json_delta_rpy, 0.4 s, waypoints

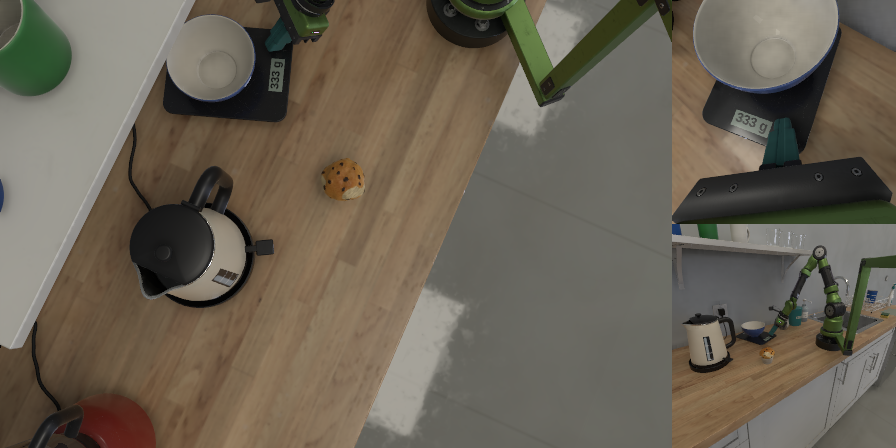R 365 -42 37, 54 3 -84, 6 -100 0, 0. Camera 429 404 1081, -5 -10 -99, -93 36 1

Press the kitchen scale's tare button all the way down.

{"arm": {"position": {"x": -0.5, "y": 0.2, "z": 12.7}}}
